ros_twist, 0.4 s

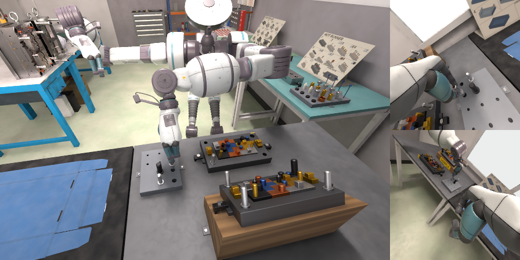R 481 -515 247, 1 0 -100, 82 57 0, 10, tips 24 37 133, 26 80 136, 9 54 93. L 853 -156 102, 4 1 -100, -95 -29 -4, 0, tips 21 -45 153, 24 -73 154, 8 -52 82. Base. Camera 1270 -65 573, -77 -1 -64, 0 100 -1

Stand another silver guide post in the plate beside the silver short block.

right_twist: {linear: {x: 0.000, y: 0.000, z: 0.000}, angular: {x: 0.00, y: 0.00, z: 0.00}}
right_gripper: {position: 0.010}
right_thumb: {thumb_x: 0.000, thumb_y: 0.000, thumb_z: 0.000}
right_index: {index_x: 0.000, index_y: 0.000, index_z: 0.000}
right_middle: {middle_x: 0.000, middle_y: 0.000, middle_z: 0.000}
left_twist: {linear: {x: -0.063, y: 0.059, z: 0.034}, angular: {x: 0.00, y: 0.00, z: 0.00}}
left_gripper: {position: 0.000}
left_thumb: {thumb_x: 0.000, thumb_y: 0.000, thumb_z: 0.000}
left_index: {index_x: 0.000, index_y: 0.000, index_z: 0.000}
left_middle: {middle_x: 0.000, middle_y: 0.000, middle_z: 0.000}
cmd_vel: {linear: {x: 0.000, y: 0.000}, angular: {z: 0.000}}
